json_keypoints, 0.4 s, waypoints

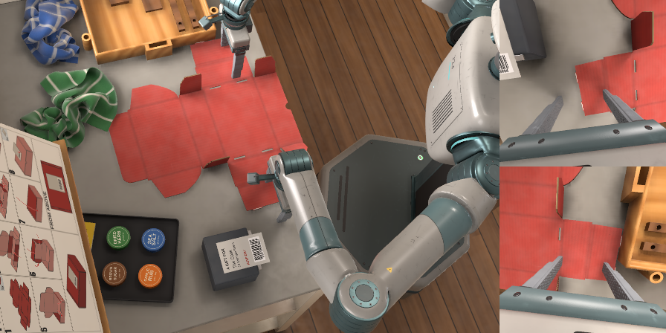R 662 -142 26, -3 6 -100, 39 -92 -6, 99. L 494 253 26, 1 -6 -100, 39 -92 6, 99. Base. Camera 672 849 1616, -6 -39 -92, -99 -11 11
{"right": {"points": [665.2, -148.6, 145.9, 638.8, -87.3, 29.8, 685.4, -196.5, 22.5]}, "left": {"points": [492.5, 259.7, 145.8, 517.3, 198.2, 29.4, 471.0, 307.3, 22.5]}, "base": [0.0, 0.0, 0.000]}

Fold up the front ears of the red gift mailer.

{"right": {"points": [664.3, -148.7, 133.6, 638.5, -87.3, 17.4, 685.1, -196.5, 10.3]}, "left": {"points": [491.6, 259.3, 133.6, 517.3, 197.9, 17.4, 471.0, 306.9, 10.1]}, "base": [0.1, -0.1, 0.000]}
